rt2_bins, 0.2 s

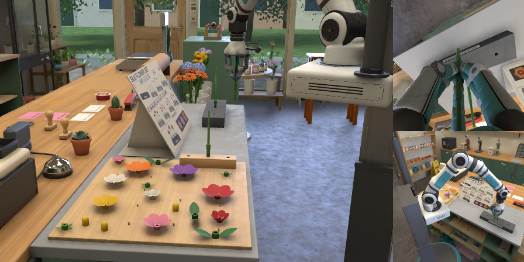R 539 -260 186, -1 1 -100, 82 57 0, 2, tips 0 -9 147, 8 -3 148, 6 7 150, -6 8 147, -9 -3 148. Base. Camera -220 1408 484, 47 -83 -29, -87 -50 1

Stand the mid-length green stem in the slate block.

0 159 94 123 127 128 113 255 128 128 128 128 128 128 128 128 128 128 128 128 128 128 128 128 128 128
